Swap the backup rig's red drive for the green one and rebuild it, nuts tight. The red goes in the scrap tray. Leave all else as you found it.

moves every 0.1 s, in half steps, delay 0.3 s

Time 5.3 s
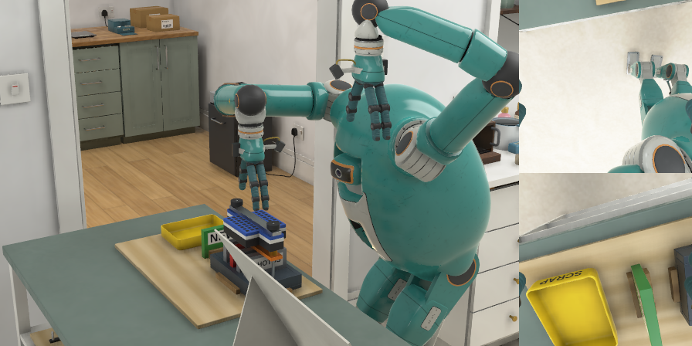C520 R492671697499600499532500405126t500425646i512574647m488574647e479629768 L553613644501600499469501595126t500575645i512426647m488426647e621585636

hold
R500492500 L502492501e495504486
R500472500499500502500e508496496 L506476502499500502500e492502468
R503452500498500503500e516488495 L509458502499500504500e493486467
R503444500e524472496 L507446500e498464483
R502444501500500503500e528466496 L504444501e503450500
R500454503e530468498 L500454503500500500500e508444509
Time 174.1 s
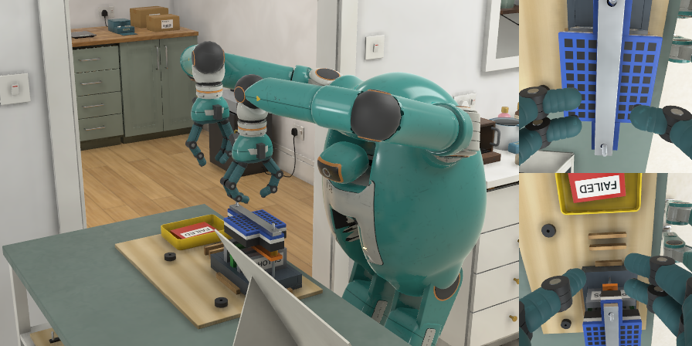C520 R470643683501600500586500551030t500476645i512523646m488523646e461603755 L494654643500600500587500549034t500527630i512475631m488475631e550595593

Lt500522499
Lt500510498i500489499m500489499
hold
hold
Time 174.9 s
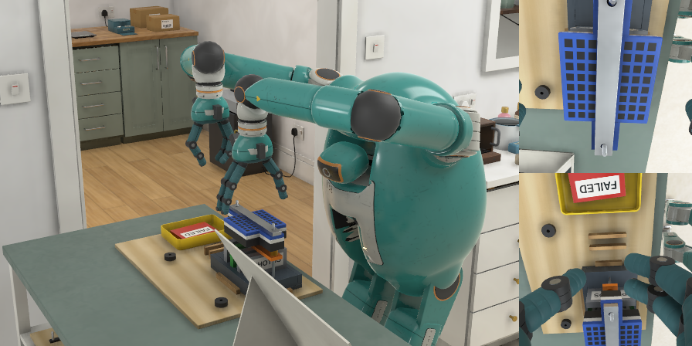C520 R470643683501600500586500551030t500476645i512523646m488523646e461603755 L494654643500600500587500549126t500575645i512426647m488426647e550595593

Lt500498499i500504499m500503499
Li500503499m500502499
Lt500498500i500500499
Lt500496501i500504501m500504501
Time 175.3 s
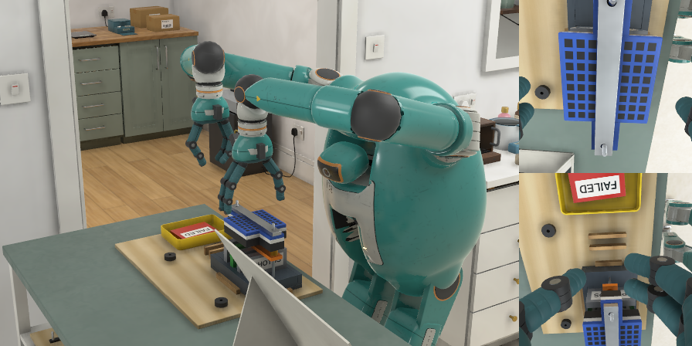C520 R470643683501600500586500551030t500476645i512523646m488523646e461603755 L494654643500600500587500549116t500567646i512434647m488434647e550595593

Lt500499500i500502500m500503500
Lt500498501i500504501m500503501
Lt500493501i500507501m500506501
Lt500499500i500501500m500501500
Lt500496500i500504500m500504500
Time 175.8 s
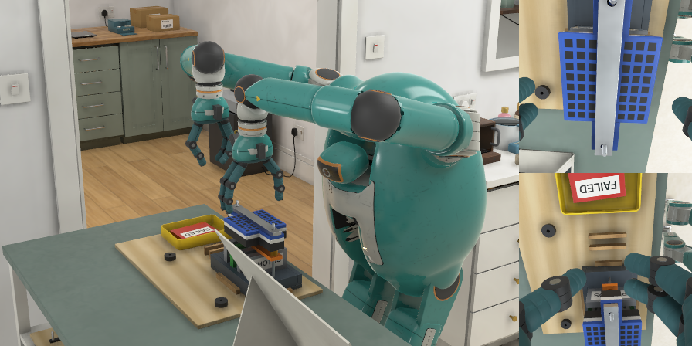C520 R470643683501600500586500551030t500476645i512523646m488523646e461603755 L494654643500600500587500549110t500564646i512437647m488437647e550595593

Lt500504499i500496499m500497499
L498494499t500495499i500506499m500505499
L498482496t500490499i500510499m500510499
L488476482500492500500t500489499i500511499
L472480460501480498500t500492499i500512500m500512500
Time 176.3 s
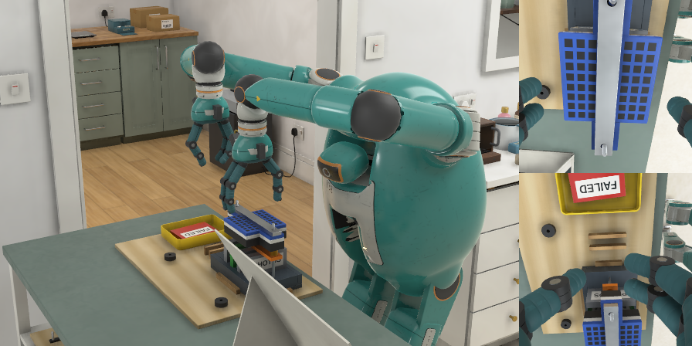C520 R470643683501600500586500551030t500476645i512523646m488523646e461603755 L494654643500600500587500549102t500560647i512441647m488441647e550595593

R494502498 L459488441501472498500t500495500i500513500m500512500e502496501
R483506493 L451496431500466500500t500495500i500513500m500512500
R464510484 L448500428500464500500t500494500i500512500m500512500
R443516477 L449506427498464499500t500492500i500512500m500512500
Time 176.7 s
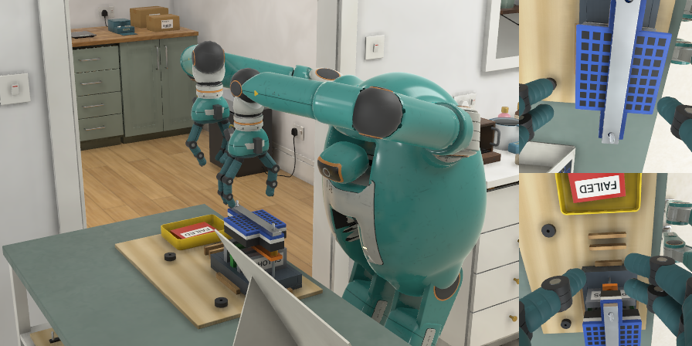C520 R470643684501600500586500551030t500476645i512523646m488523646e461603755 L491650638500600500583500556081t500550645i512452646m488451646e551594593

R427522468 L451520431497466500500t500492500i500512500m500512500
R418530464 L457548440499470502500t500489500i500510500m500511500
R421546466500500500500 L471576457500480500500t500488500i500505500m500505500
R432566471 L487594481500490500500t500488500i500503500m500505500e490542493
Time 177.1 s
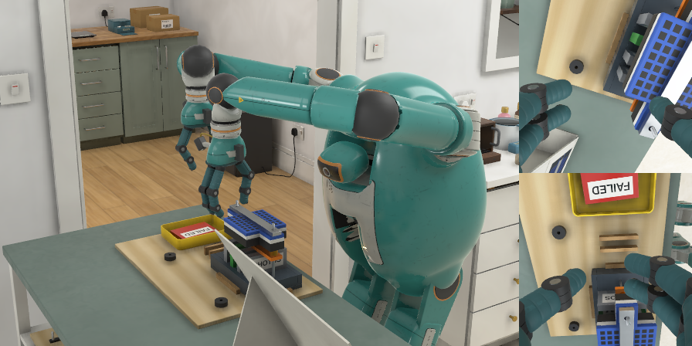C520 R462645680501600500586499551030t500476645i512523646m488523646e461605752 L480650622501600500566499575060t500543645i512467646m488466647e549595594

R452582481 L495600497t500499500m500502500e496540492
R474594489 L500594500t500497499i500505499m500506499
R489592495e499538502 L500572503t500499500i500500501m500501500
R497592498 L502552501t500493499i500502499m500503499
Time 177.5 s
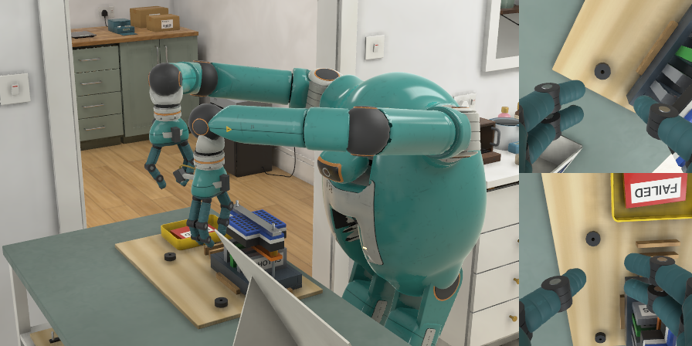C520 R446655673501600500586499551030t500476645i512523646m488523646e460611744 L474665613501600500553499585037t500530646i512476646m488475647e546603594

R500572500 L502528501t500498500i500498500m500499500
R502548501 Lt500498500i500501500m500501500
R501526498 Lt500495499i500504499m500504499
Lt500499500i500501500m500501500
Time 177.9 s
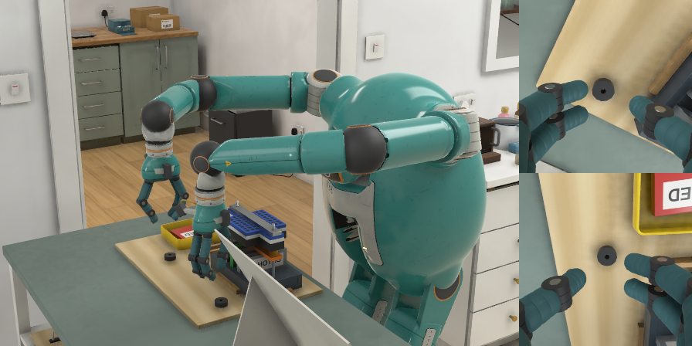C520 R442675672501600500586499552030t500476645i512523646m488523646e460620743 L474681613501600500553499585031t500527645i512478646m488478646e545611593

R500502500 Li500498501m500497501
Lt500501501
hold
R501502498 L501504498i500499500m500499500
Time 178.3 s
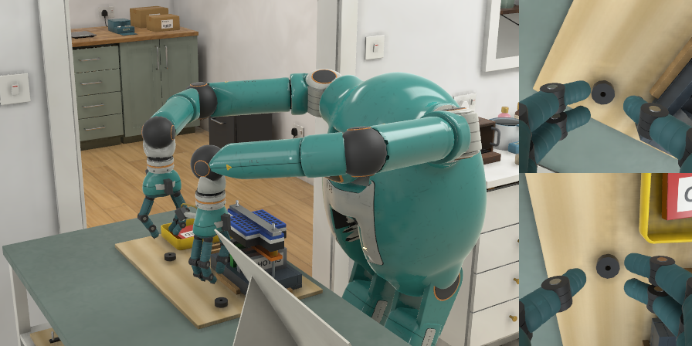C520 R442683672501600500586500552030t500476645i512523646m488523646e460624743 L474683613501600500553500585025t500523645i512480646m488481646e545612593

R503510495 L505510496
R505522489 L509524494
R509536484 L516538492
R509546484 L517548490
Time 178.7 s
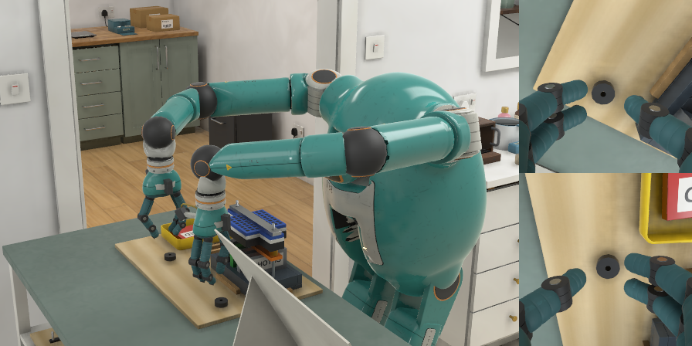C520 R442683672501600500586500552030t500476645i512523646m488523646e460624743 L474683613501600500553500585029t500524645i512478647m488477647e545612593

R508550486 L513552492
R504542491t500508500i500492500m500493500 L508544496t500495500i500505500m500505500
R502530497t500501500i500499500m500499500 L503530500
R500514500t500506498i500495499m500496499 L500516500t500495500i500505500m500505500
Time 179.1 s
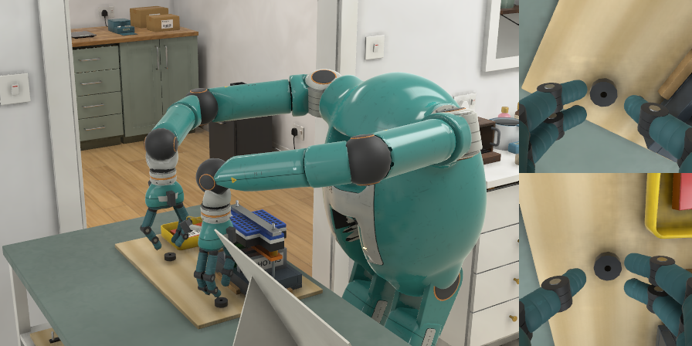C520 R443689669501600500586499552030t500476645i512523646m488523646e460628740 L476689612501600500553500585030t500524646i512477647m488477647e547616591

R502506501t500504500i500495500m500496500 L500508500t500495500i500505500m500505500
Rt500503501i500496501 Lt500498499i500501499m500502499
Rt500499500i500501500m500501500 Lt500493497i500505498m500505498
Rt500504498i500497498m500498499 Lt500488495i500509497m500509497
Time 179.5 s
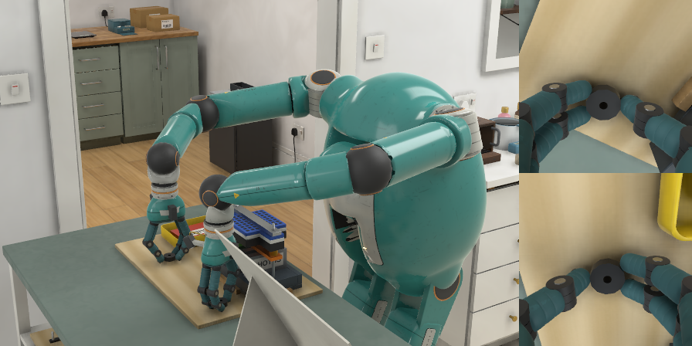C520 R444696667500600500586500552023t500479645i512520646m488520646e461632739 L478697611501600500553500585022t500520646i512481647m488481647e547619590

Rt500510496i500493497m500493497 Lt500486495i500511497m500511497
Rt500512496i500490497m500491497
R500498500t500512496 L502498504m500511497
R502488501t500512496m500492498 L502488504
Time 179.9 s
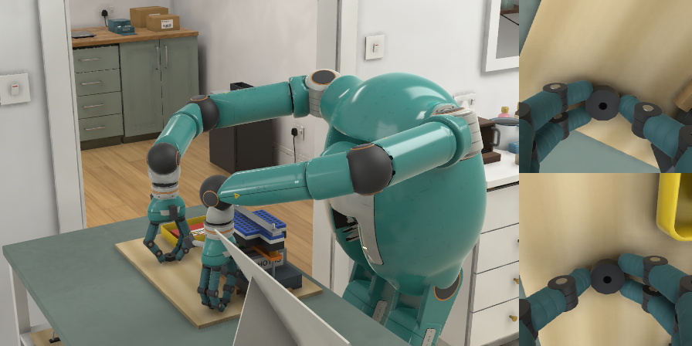C520 R444697668500600500586500552021t500481645i512518646m488519646e461632739 L478697611500600500553500585019t500518645i512482646m488482646e547620591

R499468502500494500500i500491497 L502468501500492500500i500511496e501474498
R497442500498480499500m500491497 L498442499500476500500
R500424500498470499500e498454503 L500422500500468500500
R500410500500468500500 L500408500500464500500
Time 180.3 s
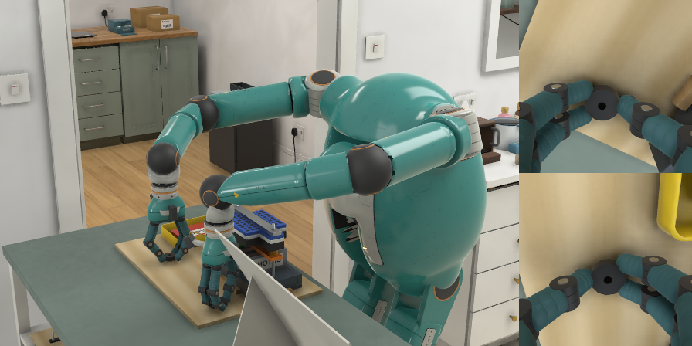C520 R444696668501600500586500552017t500483644i512517646m488517646e461631739 L478697611501600500553500585018t500517645i512482646m488482646e547619590

R499402502500468500500 L500400500498464499500
R499402502500468500500 L500400500500464497500
R506402499500468500500 L504398505501464498500
R517404497500468500500 L511400508500464500500e514444505
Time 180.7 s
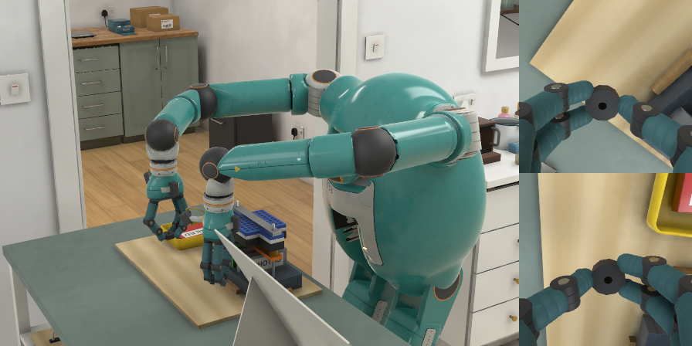C520 R444680668500600499574500567017t500483644i512517646m488517646e460622740 L478680611500600500533500594017t500517645i512483646m488483646e549609590

R537416492500468500500 L532416518498466499500e526444499
R563434488500468500500 L557436533498466499500
R582456485500468500500 L575460543500464500500
R593478483500468500500e506484485 L584482548501464498500
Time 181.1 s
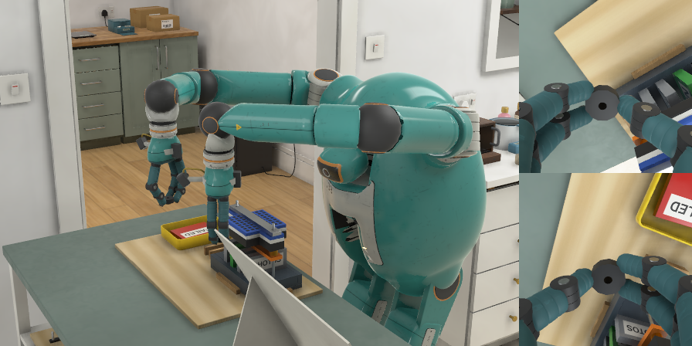C520 R445659667500600499556500583017t500483644i512517646m488517646e461612739 L479658612500600500506500600017t500517645i512483646m488483646e551598591

R597494481501468498500e506490477 L579504544500464497500
R597498481501468498500e508494471 L564518538498464499500
R587508481500470500500 L543526526501462498500
R569516486498470499500 L519524511501462498500
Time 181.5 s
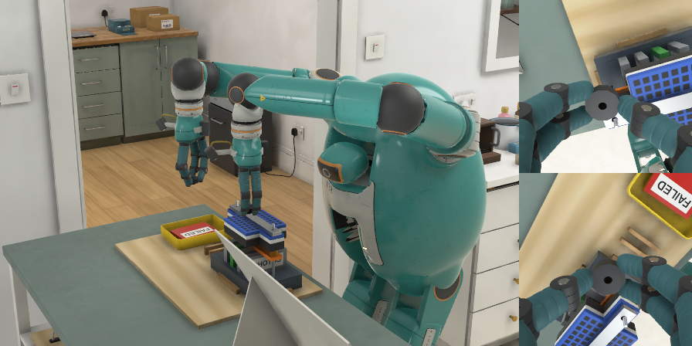C520 R460648665500600499537501593017t500483644i512517646m488517646e462607737 L491648619500600500483500599017t500517645i512483646m488483646e561590587

R546526491500468497500 L504520501501472498500
R520526497500468500500 L497510500500488500500
R504518498500476500500
R500508500
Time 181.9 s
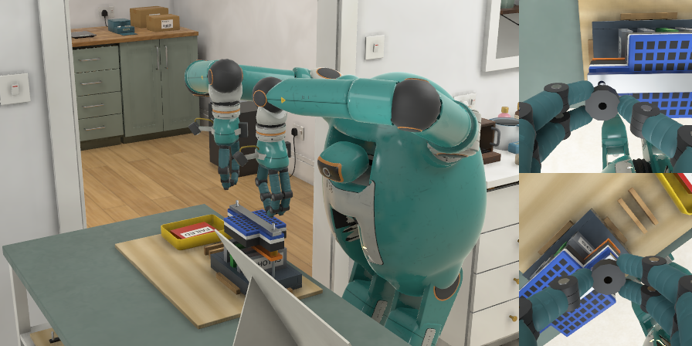C520 R481650661500600500511500599017t500483644i512517646m488517646e463607731 L504653627500600500453500588017t500517645i512483646m488483646e566588585

hold
R500500500500500500500
L500500500
R500504500 L500502500
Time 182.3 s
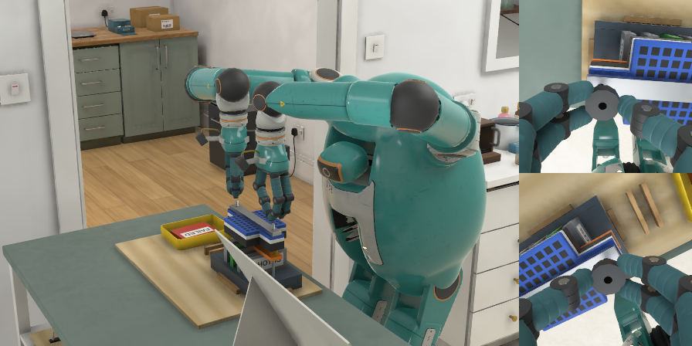C520 R484654660501600500494500600017t500483644i512517646m488517646e463610729 L503654627500600500448500586017t500517645i512483646m488483646e565589585

R500508500 L501506498
R500510503498500499500 L501510498
R500510503 L501512498
R499510502 L503512500
R500512500 L501512498
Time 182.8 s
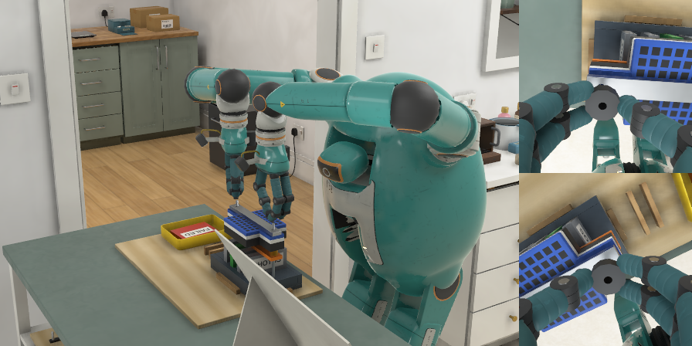C520 R484654660501600500494500600017t500483644i512517646m488517646e463611730 L503654627500600500449500586017t500517645i512483646m488483646e565589585

R501512498 L500510500
R501512498 L500510500
R500500500 L500500500
R500498500
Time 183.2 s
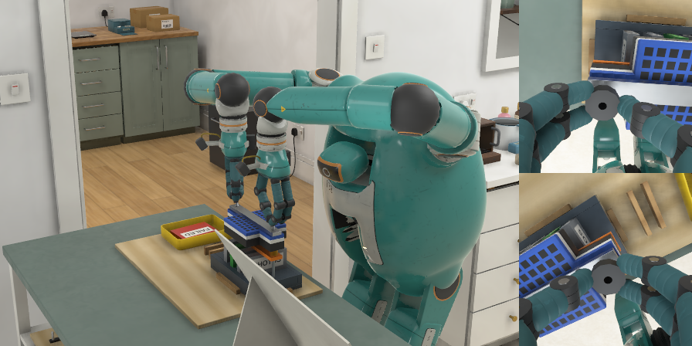C520 R484657660501600499493501600017t500483644i512517646m488517646e463612730 L504657626500600500449500586017t500517645i512483646m488483646e565590585

hold
hold
hold
hold
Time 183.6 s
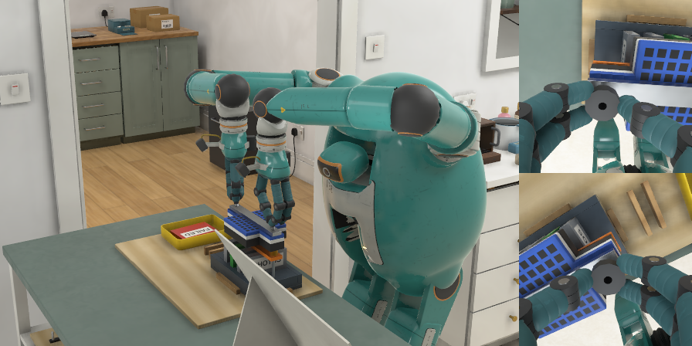C520 R484657660501600499493501600017t500483644i512517646m488517646e463612730 L504657626500600500449500586017t500517645i512483646m488483646e565590585

L499502502
hold
L497502500
hold
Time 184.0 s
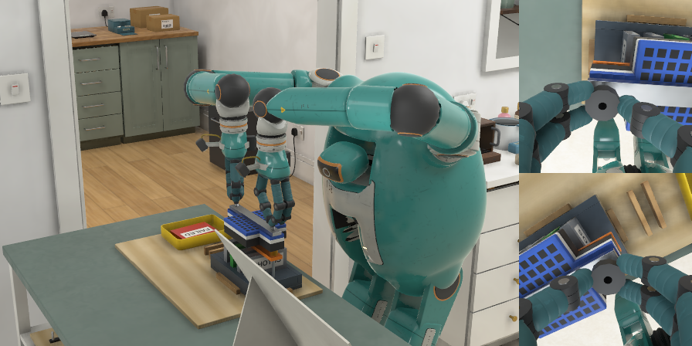C520 R484657660501600499493501600017t500483644i512517646m488517646e463612730 L504657626500600500449500586017t500517645i512483646m488483646e565590585

L500502497
hold
hold
L502502497
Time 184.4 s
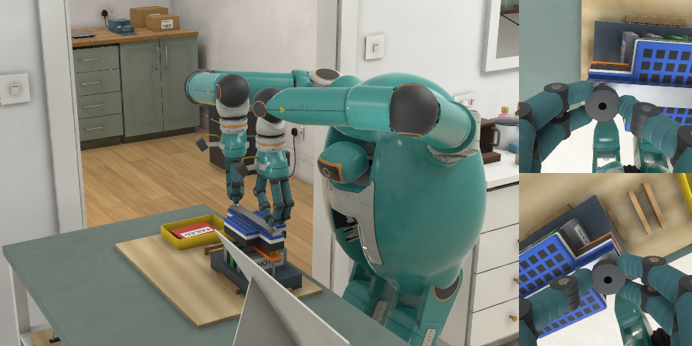C520 R484657660501600499493501600017t500483644i512517646m488517646e463612730 L503657626500600500449500586017t500517645i512483646m488483646e565590585

L504502498
hold
L502502501
L502502504
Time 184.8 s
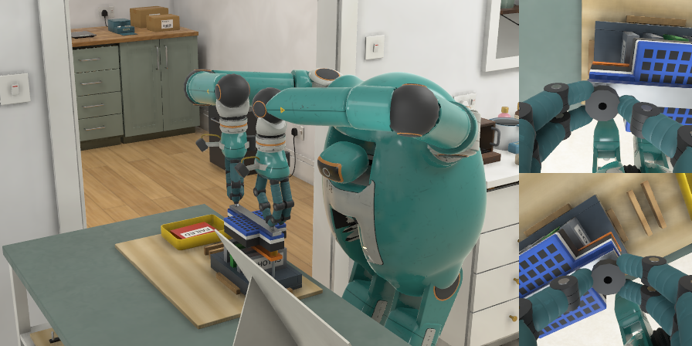C520 R484657660501600499493501600017t500483644i512517646m488517646e463612730 L504657626500600500449500586017t500517645i512483646m488483646e565590584

hold
L500502503
L499502502
L497502500
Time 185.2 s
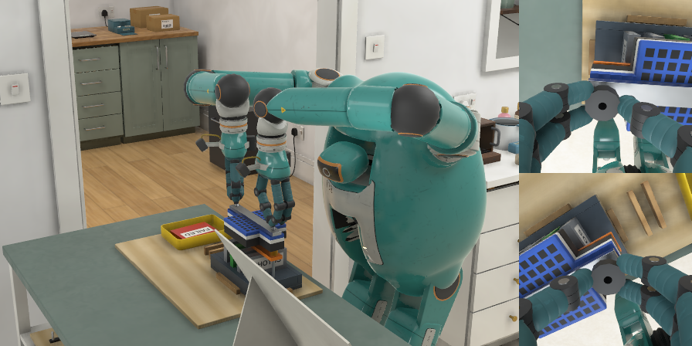C520 R484657660501600499493501600017t500483644i512517646m488517646e463612730 L504657626500600500449500586017t500517645i512483646m488483646e566590584

hold
L500500497
hold
hold
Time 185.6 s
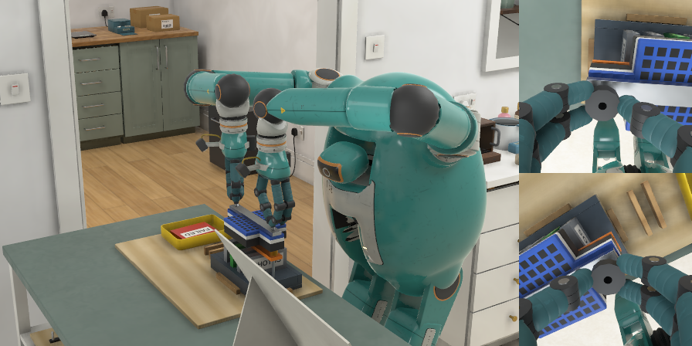C520 R484657660501600499493501600017t500483644i512517646m488517646e463612730 L504658627500600500449500586017t500517645i512483646m488483646e565590585

hold
R500506500 L498504499
R500510500 L498508499
R500500500 L500500500
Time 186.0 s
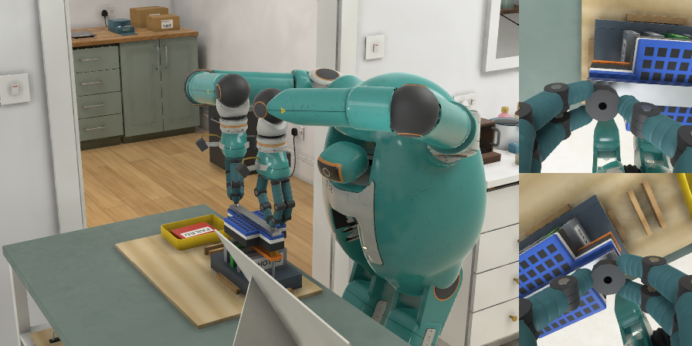C520 R484657660501600499493501600017t500483645i512517646m488517646e463612730 L504657627500600500449500586017t500517645i512483646m488483646e565590584

L498496499
hold
hold
hold
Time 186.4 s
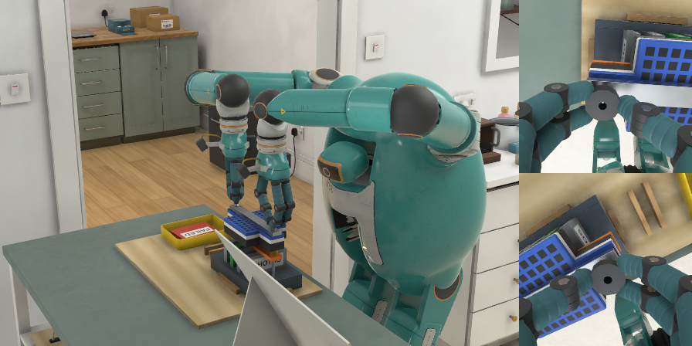C520 R484657660501600499494501600017t500483644i512517646m488517646e463612730 L504658627500600500449500586017t500517645i512483646m488483646e565591584

hold
hold
R497502500 L498500499
hold
